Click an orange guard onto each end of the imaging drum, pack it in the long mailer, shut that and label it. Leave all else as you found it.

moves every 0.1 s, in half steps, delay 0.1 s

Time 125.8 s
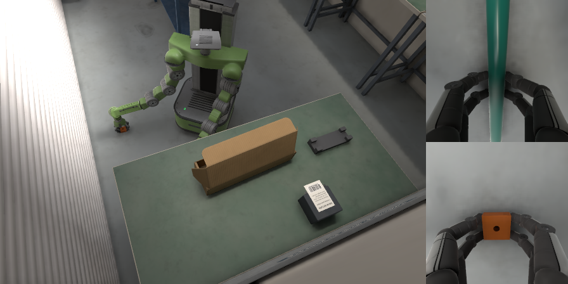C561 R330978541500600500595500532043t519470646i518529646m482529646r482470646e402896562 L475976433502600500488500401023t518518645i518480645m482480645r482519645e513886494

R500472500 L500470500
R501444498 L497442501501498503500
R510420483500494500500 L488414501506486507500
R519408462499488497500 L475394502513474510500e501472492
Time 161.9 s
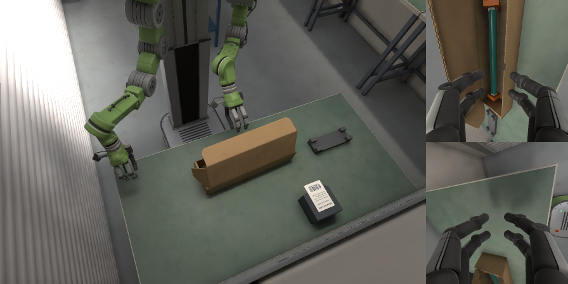C561 R430741348523593471479534591026t519479646i518521646m482521647r482479647e436710436 L539728397529572437471570566045t518530647i518470647m482470647r482530646e537705509

B468482549
B468481549
B474484540
B485491523
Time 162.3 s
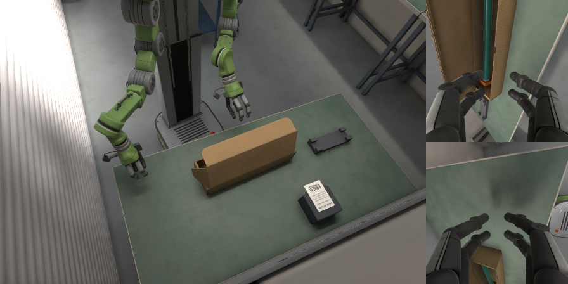C561 R440740352527593474466535587026t519479646i518521646m482521647r482479647e434710439 L540727416538571441462570560045t518530647i518470647m482470647r482530646e522705527

hold
hold
hold
hold
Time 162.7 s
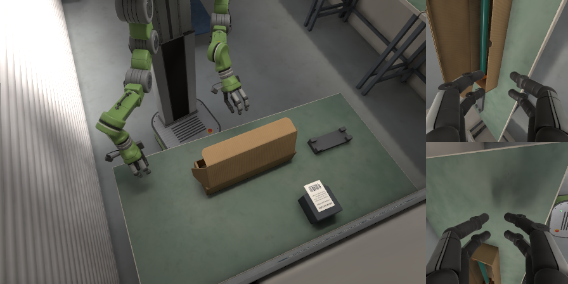C561 R442741351528593475464534587026t519479646i518521646m482521647r482479647e434710439 L541728418540572443460570560045t518530647i518470647m482470647r482530646e521705528

hold
hold
hold
hold
